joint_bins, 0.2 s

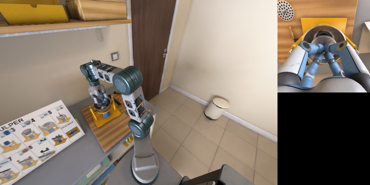R joints 37 -48 8 96 0 76 -28, 542 -29 193, 0 0 -100, 77 64 0, 7, tips 0 -12 157, 13 0 157, 0 13 157, -13 0 157. Torso joints 581. Base. Camera 0 104 701, 54 -52 -66, -70 -72 0

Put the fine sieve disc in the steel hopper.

131 125 133 143 129 108 128 0 128 128 128 128 128 128 128 128 128 128 128 128 128 128 128 128
